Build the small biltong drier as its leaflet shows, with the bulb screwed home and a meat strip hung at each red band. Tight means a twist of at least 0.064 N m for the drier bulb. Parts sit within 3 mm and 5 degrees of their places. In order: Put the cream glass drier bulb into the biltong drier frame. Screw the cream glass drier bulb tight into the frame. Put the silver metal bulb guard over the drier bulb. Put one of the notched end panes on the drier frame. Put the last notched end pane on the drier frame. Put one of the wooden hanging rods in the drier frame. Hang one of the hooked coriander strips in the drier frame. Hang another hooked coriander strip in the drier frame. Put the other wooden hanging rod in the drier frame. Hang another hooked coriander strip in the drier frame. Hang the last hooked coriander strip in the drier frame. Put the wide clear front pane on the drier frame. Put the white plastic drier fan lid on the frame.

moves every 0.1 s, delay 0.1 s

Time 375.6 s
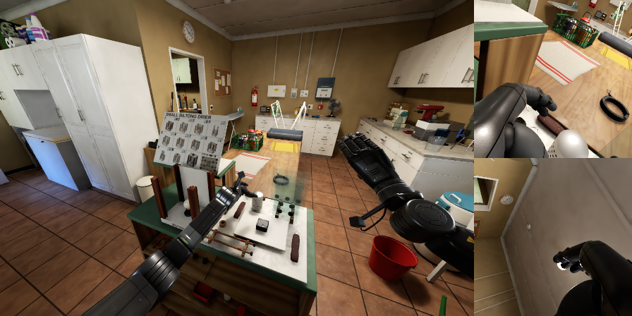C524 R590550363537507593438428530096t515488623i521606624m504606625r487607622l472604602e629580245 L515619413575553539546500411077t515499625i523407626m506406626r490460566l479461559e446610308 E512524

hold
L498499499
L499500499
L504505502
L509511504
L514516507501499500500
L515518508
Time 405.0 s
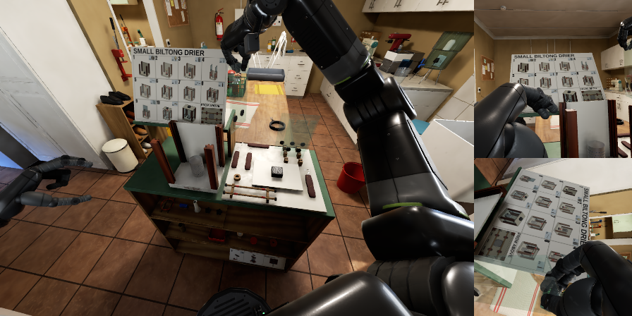C542 R496528381518579558407495535000t515540624i523555626m506554626r490543556l478542551e569536328 L403579313570550551507566425069t515495625i523411626m507411626r490460566l479461560e384609205 E480542

R445483494500487501500
R444485494500488501500e457485501
R444487496500489501500e457485498
R444489496500490500500
R443492497499491500500
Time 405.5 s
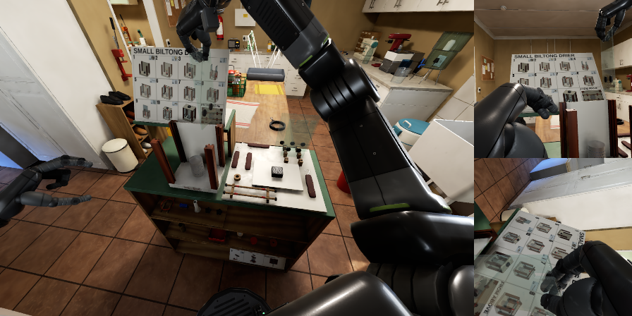C542 R469521380506580560402495517000t515540625i523555626m507554626r490543556l478542551e548529328 L403579313570550551507566425069t515495625i523411626m507411626r490460566l479461560e384609204 E480542

R443495498499493500500
R443498499499494501500
R443502500498495501500
R445506501497496500500e441485472
R454510501e447485471
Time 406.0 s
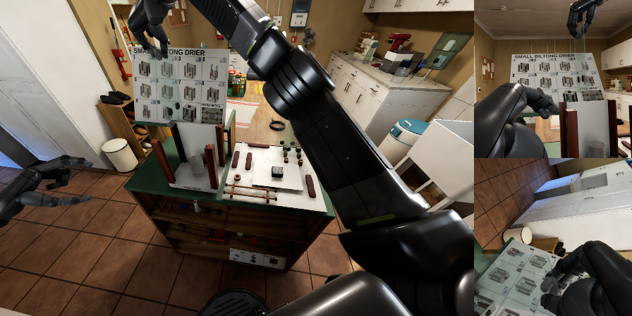C542 R441522379501582557400496507000t515540625i523555626m507554626r490543556l478542551e521523320 L403579313570550551507566425069t515495625i523411626m507411626r490460566l479461560e384609204 E480542

R467511502499499500500e460489474
R482510501e476496484
hold
hold
hold
